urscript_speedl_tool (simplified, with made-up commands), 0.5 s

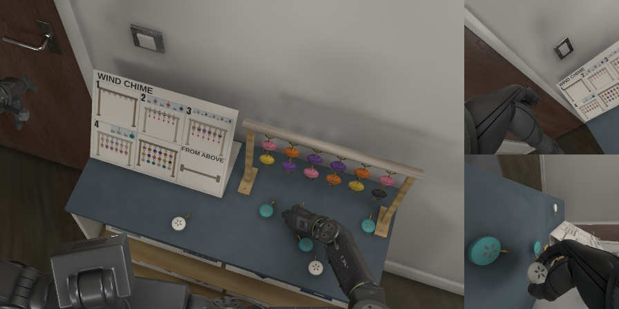R 191 1625 618, 16 76 63, -99 9 13, 33, tips 12 16 104, 20 62 106, 6 62 105, -9 35 47, -18 35 43. L -467 1218 726, 0 100 0, -15 0 -99, 81, tips 13 10 103, 18 -89 104, 3 -90 105, -11 -90 102, -24 -88 86. Base. Camera 2455, 0 90 44, 100 0 0

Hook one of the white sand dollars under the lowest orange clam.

right: speedl(in_tool([-0.078, -0.054, 0.018, 0.18, -0.68, -0.03]), a=5)
right: rq_move(198)
right: set_thumb([0.000, 0.000, 0.000])
right: set_index([0.000, 0.000, 0.000])
right: set_middle([0.000, 0.000, 0.000])
right: set_ring([0.000, 0.000, 0.000])
right: set_little([0.000, 0.000, 0.000])
left: speedl(in_tool([0.000, 0.000, 0.000, 0.00, 0.00, 0.00]), a=5)
left: rq_move(0)
left: set_thumb([0.000, 0.000, 0.000])
left: set_index([0.000, 0.000, 0.000])
left: set_middle([0.000, 0.000, 0.000])
left: set_ring([0.000, 0.000, 0.000])
left: set_little([0.000, 0.000, 0.000])
set_base([0.000, 0.000, 0.000])
